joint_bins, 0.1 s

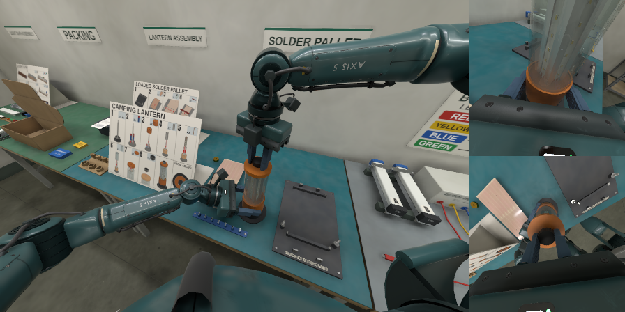R joints 122 37 -108 112 -65 82 122, 392 -126 1011, -1 1 -100, -80 -60 0, 29. L joints 57 23 -86 91 -54 29 -74, 394 -133 832, -11 -94 -32, -99 12 -1, 70. Torso joints 341. Base. Camera 113 -15 1278, 75 -14 -64, -18 -98 0

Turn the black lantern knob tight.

128 128 128 128 128 128 128 49 128 128 128 128 128 128 128 139 128 128 128 128
